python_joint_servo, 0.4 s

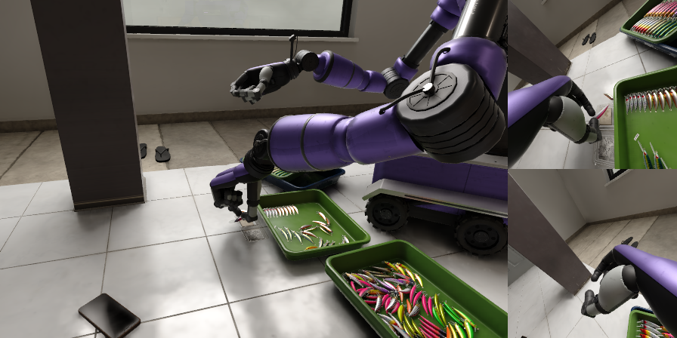R joints 53 12 -41 96 22 -43 82, 905 109 373, 12 88 -47, 97 -20 -12, 15, tips 29 53 196, 30 112 198, 11 76 130, -17 71 115, -37 68 104. L joints 32 51 -38 98 28 -36 24, 710 460 37, 0 1 -100, -96 29 1, 0, tips 29 -63 196, 31 -97 198, 11 -78 113, -18 -74 100, -39 -72 91. Torso joints 15. Camera 237 1314 625, 41 -82 -39, -89 -46 2
right.servo_j([0.925, 0.204, -0.712, 1.676, 0.377, -0.756, 1.434])
right.gripper.move(0.015)
right.move_thumb(0.029, 0.053, 0.196)
right.move_index(0.030, 0.112, 0.198)
right.move_middle(0.011, 0.076, 0.130)
right.move_ring(-0.017, 0.071, 0.115)
right.move_little(-0.037, 0.068, 0.104)
left.servo_j([0.556, 0.887, -0.656, 1.716, 0.493, -0.635, 0.416])
left.gripper.move(0.000)
left.move_thumb(0.029, -0.063, 0.196)
left.move_index(0.031, -0.097, 0.198)
left.move_middle(0.011, -0.078, 0.113)
left.move_ring(-0.018, -0.074, 0.100)
left.move_little(-0.039, -0.072, 0.091)
torso.move(0.015)

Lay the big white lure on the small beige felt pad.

right.servo_j([0.924, 0.204, -0.712, 1.676, 0.378, -0.754, 1.434])
right.move_index(0.030, 0.111, 0.198)
right.move_middle(0.010, 0.077, 0.130)
right.move_ring(-0.017, 0.071, 0.116)
left.servo_j([0.553, 0.864, -0.662, 1.671, 0.486, -0.596, 0.400])
left.move_thumb(0.030, -0.067, 0.195)
left.move_index(0.032, -0.093, 0.196)
left.move_middle(0.011, -0.078, 0.114)
left.move_little(-0.038, -0.072, 0.091)
